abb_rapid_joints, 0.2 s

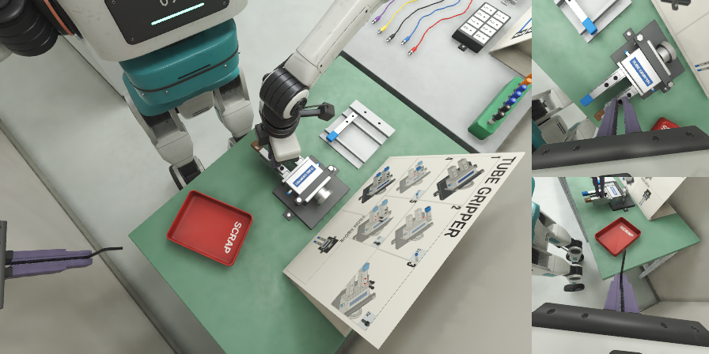R joints 78 91 -75 103 -58 76 -65, 404 -364 141, 16 55 -82, 96 -28 0, 4. L joints 121 17 -127 112 -69 57 153, 385 73 67, 0 0 -100, 96 -26 0, 13. Torso joints 357. Base. Camera 605 -102 703, -28 20 -94, 51 86 3
T_ROB_R: MoveAbsJ [77.6,90.7,-75.5,103.1,-58.2,75.9,-64.8], vmax, fine, tool0;
T_ROB_R: g_MoveTo 3.8;
T_ROB_L: MoveAbsJ [120.6,17.4,-127.1,111.9,-68.7,56.5,153.0], vmax, fine, tool0;
T_ROB_L: g_MoveTo 13.3;
Set_torso [357.4];
Set_base [0.0,0.0,0.0];

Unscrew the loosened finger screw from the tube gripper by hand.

T_ROB_R: g_MoveTo 0.0;
T_ROB_L: MoveAbsJ [118.6,18.9,-124.5,111.8,-70.7,59.2,133.4], vmax, fine, tool0;
Set_base [-0.2,0.0,0.0];
